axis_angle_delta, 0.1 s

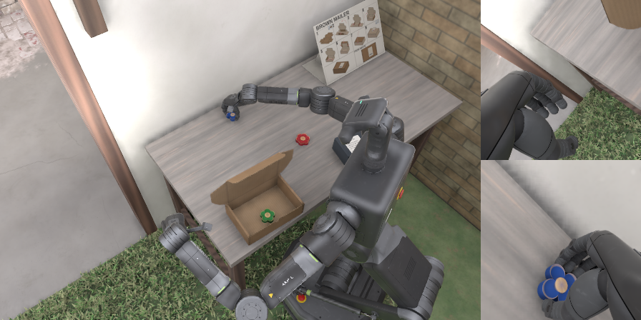R 727 -217 798, 0 0 -100, 99 -16 0, 47, tips 16 15 125, 21 77 126, 4 77 125, -13 75 122, -27 90 109. L 497 419 911, 0 0 -100, -77 64 0, 40, tips 15 -19 124, 21 -74 125, 4 -74 126, -12 -75 121, -28 -77 109. Base. Camera -23 768 2153, 34 -47 -81, -83 -55 -3

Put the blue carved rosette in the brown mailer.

right position: 0.1 -0.1 1.6; gripper: 3.2; thumb: 0.0 1.1 -0.1; index: 0.0 -0.7 -0.1; middle: 0.0 -0.3 0.0; ring: 0.0 -0.2 0.0; little: 0.0 0.0 0.0
left position: 0.0 0.0 0.0; gripper: 4.0; thumb: 0.0 0.1 0.0; index: 0.0 0.0 0.0; middle: 0.0 0.0 0.0; ring: 0.0 0.1 0.0; little: 0.0 -0.1 0.0
base: 0.0 0.0 0.0
